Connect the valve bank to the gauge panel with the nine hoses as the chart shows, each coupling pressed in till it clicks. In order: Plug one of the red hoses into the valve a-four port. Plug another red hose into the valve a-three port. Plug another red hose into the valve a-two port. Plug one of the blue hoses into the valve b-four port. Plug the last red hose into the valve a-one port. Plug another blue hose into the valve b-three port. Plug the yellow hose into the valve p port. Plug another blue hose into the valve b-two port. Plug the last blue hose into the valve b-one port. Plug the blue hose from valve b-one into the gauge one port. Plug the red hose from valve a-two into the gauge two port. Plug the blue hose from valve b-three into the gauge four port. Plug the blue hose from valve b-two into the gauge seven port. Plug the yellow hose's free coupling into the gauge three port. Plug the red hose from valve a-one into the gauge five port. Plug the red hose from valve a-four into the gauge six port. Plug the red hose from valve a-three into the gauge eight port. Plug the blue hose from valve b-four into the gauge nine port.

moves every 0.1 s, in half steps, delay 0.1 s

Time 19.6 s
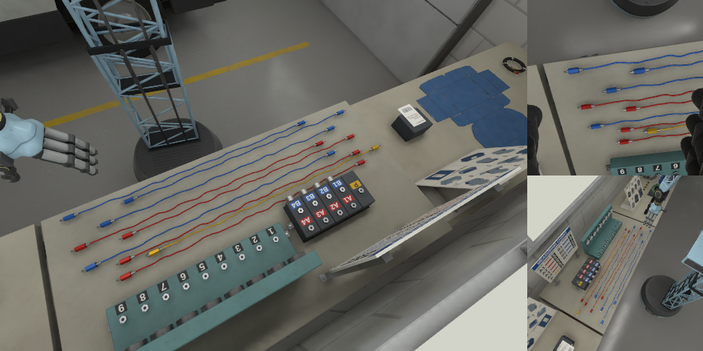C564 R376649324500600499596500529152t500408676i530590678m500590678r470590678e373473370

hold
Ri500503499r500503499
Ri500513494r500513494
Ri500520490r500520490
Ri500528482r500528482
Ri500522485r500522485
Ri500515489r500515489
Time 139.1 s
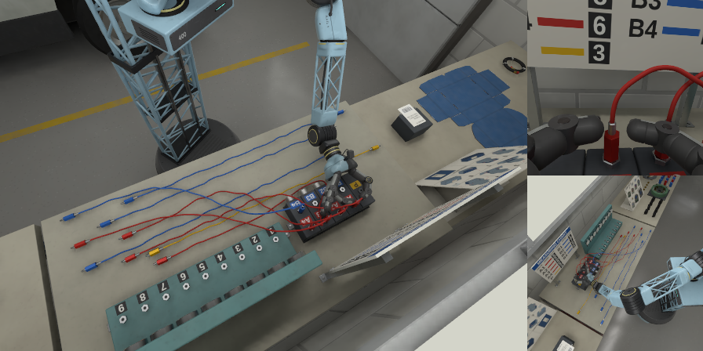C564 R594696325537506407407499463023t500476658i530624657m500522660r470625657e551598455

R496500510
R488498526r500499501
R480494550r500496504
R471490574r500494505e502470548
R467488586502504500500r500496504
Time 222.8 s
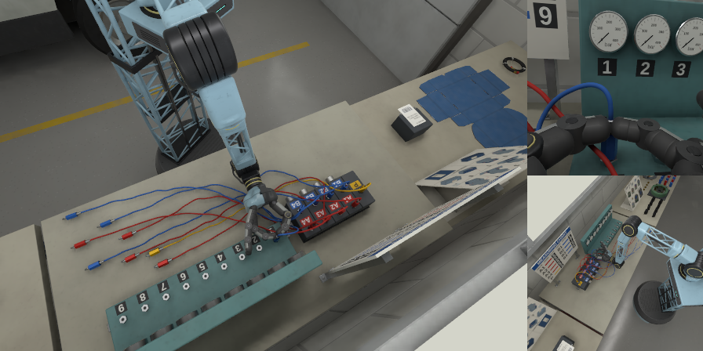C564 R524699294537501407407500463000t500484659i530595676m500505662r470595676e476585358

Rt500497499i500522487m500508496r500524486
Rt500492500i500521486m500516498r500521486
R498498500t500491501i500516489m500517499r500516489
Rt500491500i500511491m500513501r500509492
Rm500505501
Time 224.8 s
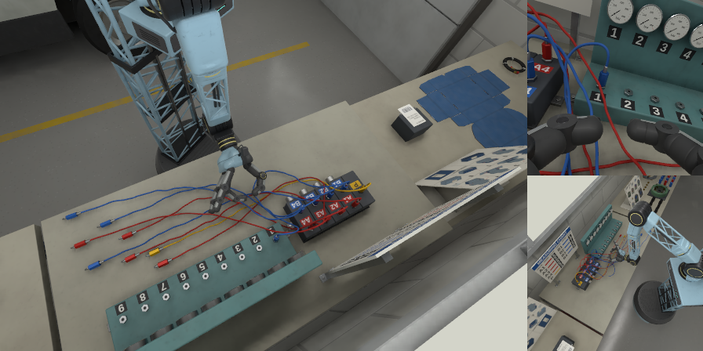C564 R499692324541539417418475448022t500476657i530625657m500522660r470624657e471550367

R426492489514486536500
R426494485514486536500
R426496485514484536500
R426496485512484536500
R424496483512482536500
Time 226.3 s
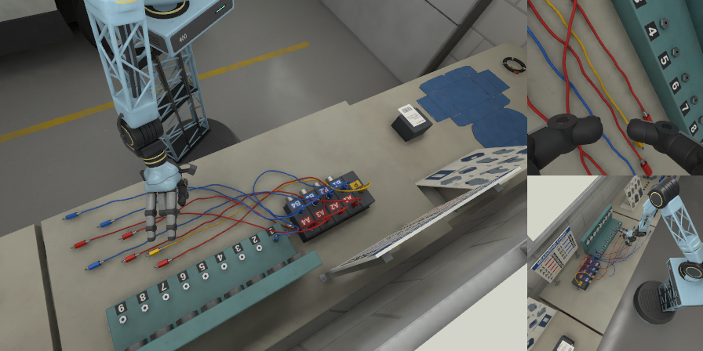C564 R445693312521587455493455411022t500476657i530625657m500522660r470624657e447523377

R440502483514476522500
R446502486512478520500
R458502488510482516500e426496497
R470500490508486512500e440498497
R476500492506488508500e460502496
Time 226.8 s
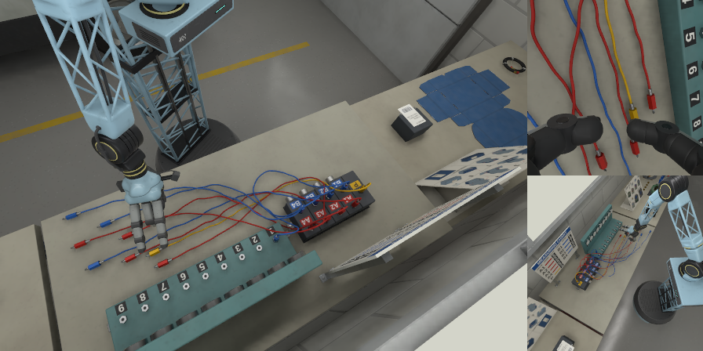C564 R432693308514593466516464408022t500476657i530625657m500522660r470624657e429522376

R476502492506490508500e494504496
R476502492506488508500
R468502490510484512500
R458504488512480514500
R448506484516478518500
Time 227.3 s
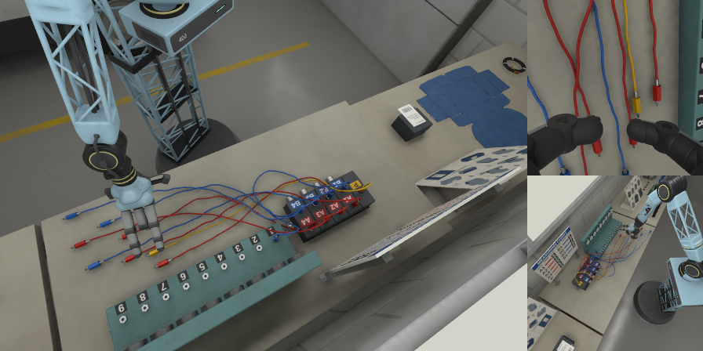C564 R425694306510596475531473409022t500476657i530625657m500522660r470624657e437525374

R440508483518474518500
R434510481518474518500
R426518481518480516500e534558468
R430526481514488512500e512556466
R444534484508496508500e492548468
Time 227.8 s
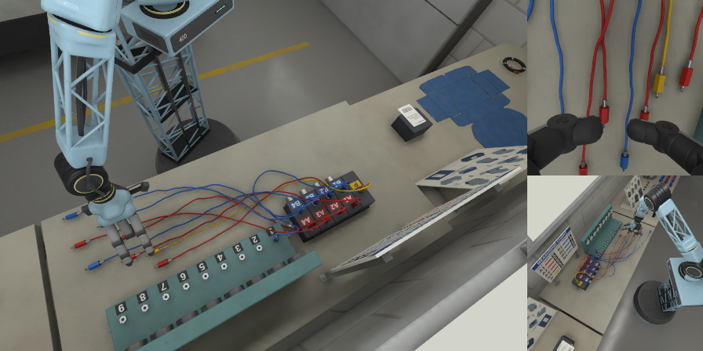C564 R408698302500600490549491414022t500476657i530625657m500522660r470624657e448538367

R464534492e486534476
R482528498e488522484
R494516498
R500508500
hold
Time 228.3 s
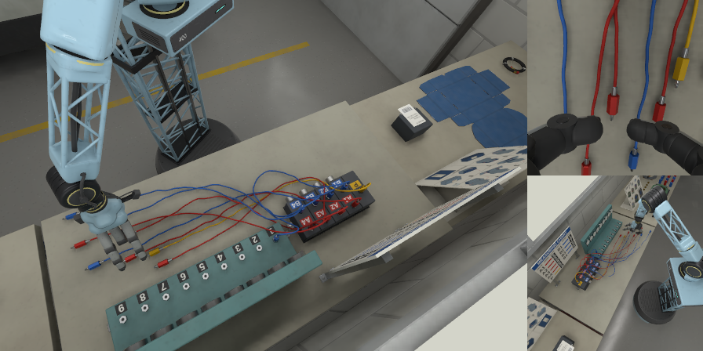C564 R403704301499600491550493414022t500476657i530625657m500522660r470624657e446543363

hold
hold
R504514498500502500500
R508532498500504500500
R512554498500504500500
R510564500500506500500
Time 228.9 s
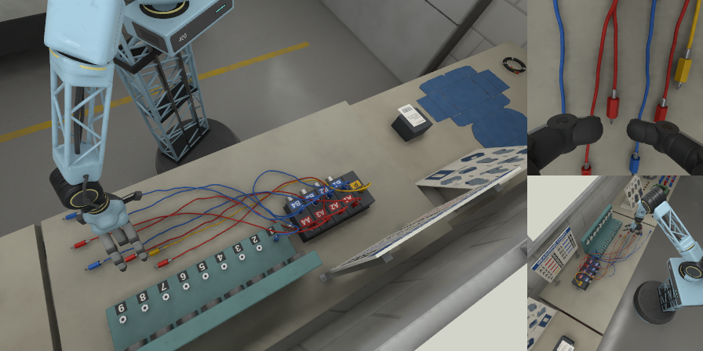C564 R404708300499600491548493413022t500476657i530625657m500522660r470624657e447547361

R506564502e492544478
R504554500e486536482
R502540498e486526486
R502528500e492518490
R500512500e494508496
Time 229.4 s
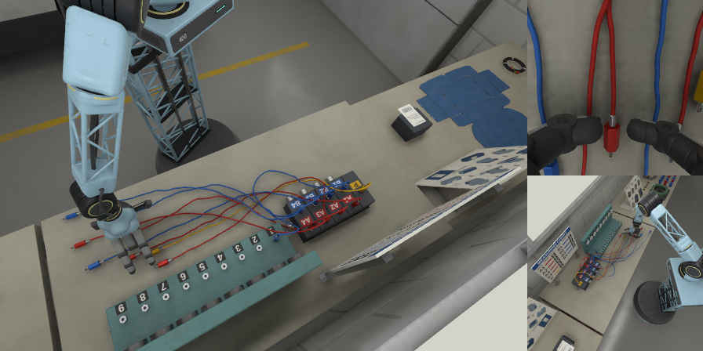C564 R405721300498600492546493411022t500476657i530625657m500522660r470624657e445556357

Re496500500
hold
Rt500500501
hold
hold
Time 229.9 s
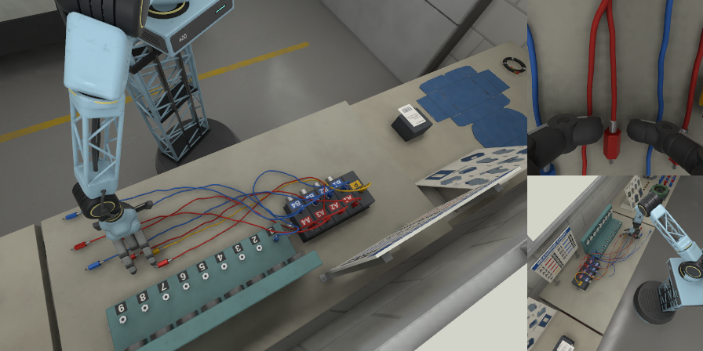C564 R405722300498600491546493412022t500476657i530625657m500522660r470624657e445556357

Rt500501501m500497500
R500502500t500504500m500495500
Rm500495500
Rt500504500m500495500
Rt500504500m500495500
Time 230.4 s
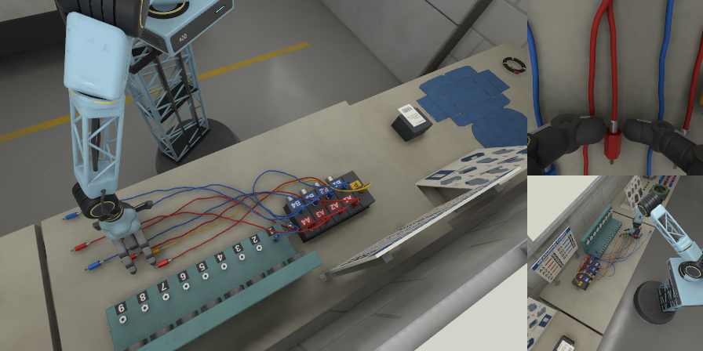C564 R405722300498600491546493412013t500480658i530625657m500517660r470624657e445557357

Rm500495500
Rt500503500m500495500
Rt500504500m500495500
Rt500504500m500495500
Rt500505497i500499501m500491495r500499502
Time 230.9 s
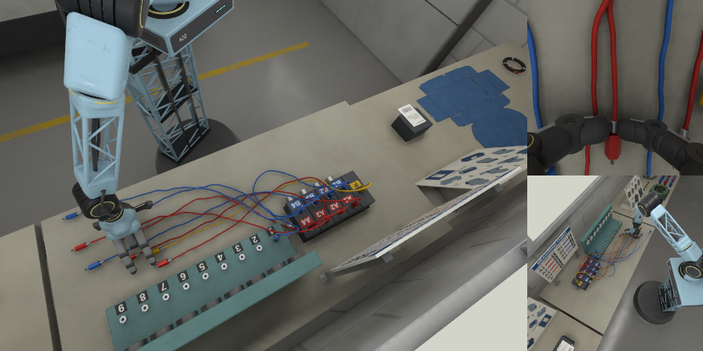C564 R405722300498600491546493412003t500483658i530625657m500510661r470624657e445557357

Rt500513492i500496504m500480486r500496504
Rt500510494i500494505m500484489r500493506
R502496500i500493506m500484490r500493506
R502478500t500510495i500493506r500492506
R506458500498504498500i500492506m500484490r500492506
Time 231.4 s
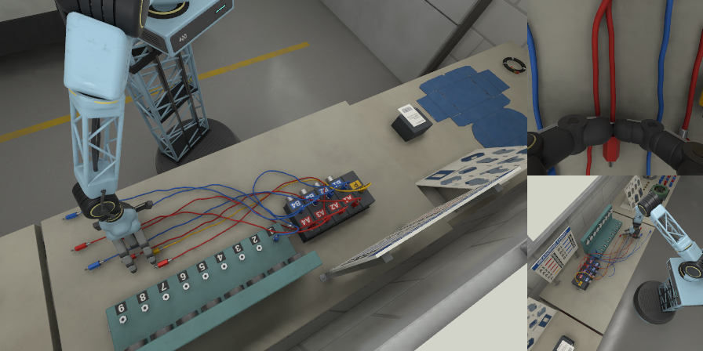C564 R405721300498600491546493412000t500485657i530618663m500508660r470617663e445556357

R512438502496510492500i500492506r500492506e492444524
R518432506496516484500i500494504r500492505e474436526
R520438506496522478500t500510494m500483489r500492505e456438524
R520452506496526474500t500512493m500480487r500493504
R522460504496528472500t500513492m500479486r500493504
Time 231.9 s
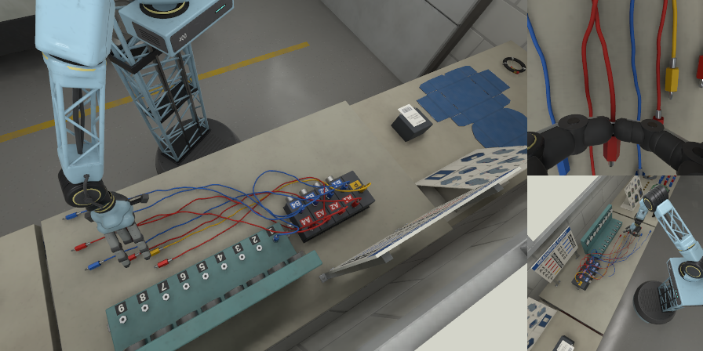C564 R410707301510599487531484406000t500486657i530605672m500508660r470605671e439542363

R524464506498528470500m500478485
R526466506496528468500i500506496r500497501
R528468506496526468500t500514491i500507495m500477484
R530470508496526468500i500507495m500477483r500501499
R534470508498526468500t500515490m500476482r500502499e438478517
